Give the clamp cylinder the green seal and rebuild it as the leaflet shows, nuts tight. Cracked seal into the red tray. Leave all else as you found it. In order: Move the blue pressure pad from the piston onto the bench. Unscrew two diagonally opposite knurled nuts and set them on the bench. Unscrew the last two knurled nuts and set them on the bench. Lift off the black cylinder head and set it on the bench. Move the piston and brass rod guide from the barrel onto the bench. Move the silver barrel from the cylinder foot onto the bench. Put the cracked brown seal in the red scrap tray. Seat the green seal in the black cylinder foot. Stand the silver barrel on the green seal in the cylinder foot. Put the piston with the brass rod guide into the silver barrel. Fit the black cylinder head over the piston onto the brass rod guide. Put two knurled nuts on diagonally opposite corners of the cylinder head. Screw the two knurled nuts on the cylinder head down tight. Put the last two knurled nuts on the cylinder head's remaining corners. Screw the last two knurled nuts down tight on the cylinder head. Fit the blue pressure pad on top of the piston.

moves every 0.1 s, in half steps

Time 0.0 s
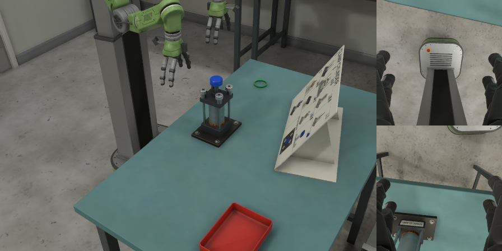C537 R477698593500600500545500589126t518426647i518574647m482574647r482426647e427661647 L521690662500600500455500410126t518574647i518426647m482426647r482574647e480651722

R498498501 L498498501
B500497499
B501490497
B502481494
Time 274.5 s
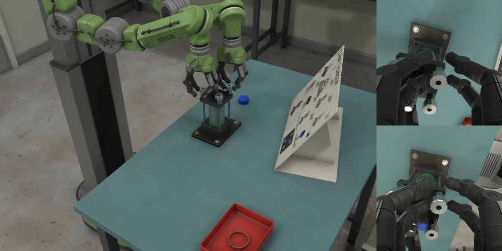C537 R500686541500600500409500542011t518486645i518513644m482518646r482480646e429641564 L526686553500600500591500458014t518515647i518485647m482479647r482519647e479642612

R489498509499582498500t500518492i500475488m500473488r500529487 L508500494500582500500t500490496i500514495m500517494r500485494
R484498513500606500500t500512494i500483491m500474488 L510498490500606500500t500484492i500522489m500527488r500475488
R487498516500610500500t500508496i500489494 L508498488500610500500t500484492i500522488m500531485r500471486
R491498518500610500500i500489495r500527487 L506498488499610498500t500490495i500515492m500529486r500473487
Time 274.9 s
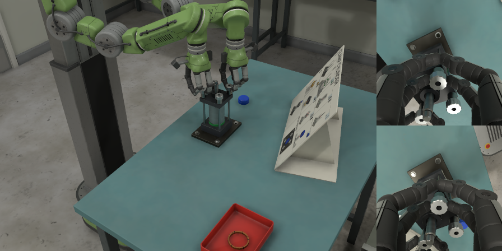C537 R498686544500600499463501593000t518493642i518503640m482517645r482481646e427646566 L529686550499600500537501407000t518506643i518495642m482481647r482517646e481637610

R494498518500610500500 L502496486499610498500i500513493
R497498518500610500500 L499496486499610498500t500491495m500528487r500474488
R499498518500610500500 L496496485500610500500r500475488
R504498517502610499500t500504498i500493497m500479491r500523490 L493496488500610500500t500495497i500508496m500523490r500479491
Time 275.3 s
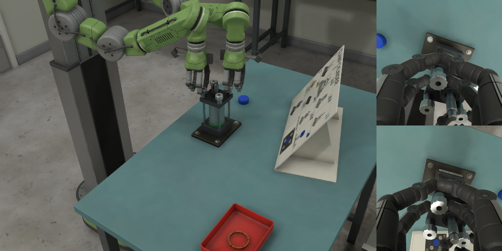C537 R498686547500600499543501590000t518492642i518503641m482518645r482481646e428650567 L528686547500600501458501409000t518506643i518495642m482481647r482517646e481633608

R504498515502604499500t500497502i500504502m500490497r500512496 L491496489497606500500t500503501i500499501m500513496r500489497
R499496506500536500500t500485504i500519505m500505501r500496500 L496496498497536500500t500514503i500485504m500499499r500503500
R493498495500452500500t500484504i500521506m500507501r500493501 L503496507500450500500t500518503i500480504m500494500r500507500
R491498489500402500500i500516504m500507501r500493501 L507498515500400500500m500493500r500508500
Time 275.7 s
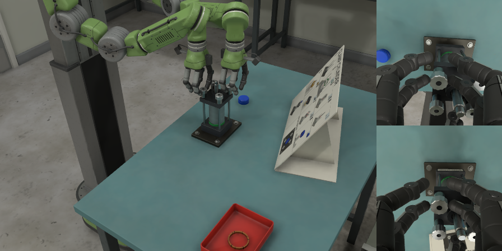C537 R498686548500600500547500588027t518478646i518521646m482523646r482477647e428651567 L529686546500600500453500412025t518521646i518481646m482478646r482522646e481631607

R492498486500388500500 L504500517500388500500
R495498484500388500500m500501500r500499500 L499502521500388500500m500498500r500502500
R497500484500388500500 L495498519500388500500
R502498486500388500500 L492498519500388500500m500501500r500499500
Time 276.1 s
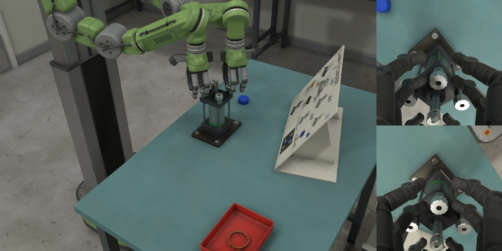C537 R498686544500600500467500594033t518475647i518524647m482525647r482475647e427647566 L529686550500600500534500406034t518525646i518475646m482474647r482526647e481636610

R504498486500388500500t500502500i500498500m500498500r500502500 L490498516500390500500t500499500i500501500m500502500r500498500
R508498488499390498500t500508500i500492500m500493500r500508500 L488498514500390500500t500493500i500507500m500507500r500493500
R512498490499392498500t500509500m500491500r500509500 L484500513501392502500t500489500i500511500m500512500r500488500
R508498494499428498500t500506499i500492498m500492498r500508498 L488500507501428502500t500499500i500502500m500503500r500497500
